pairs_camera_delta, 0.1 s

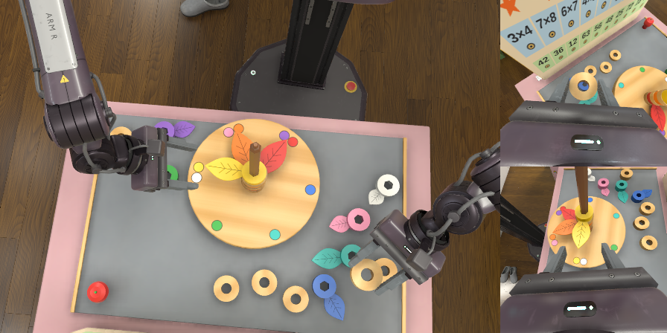R -118 0 890, 68 14 72, 6 97 -24, 68. L 209 189 797, -50 62 60, -68 -71 17, 54. Base. Camera 1044, 0 -24 -97

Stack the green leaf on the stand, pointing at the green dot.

R: position x=-27 y=-13 z=+7 rotation rx=+0.1 ry=+3.0 rz=+12.1 | L: position x=-30 y=-40 z=-38 rotation rx=+0.0 ry=+1.2 rz=+5.1 grip=-9 | base forward=+0 left=+0 turn_left=+0.0
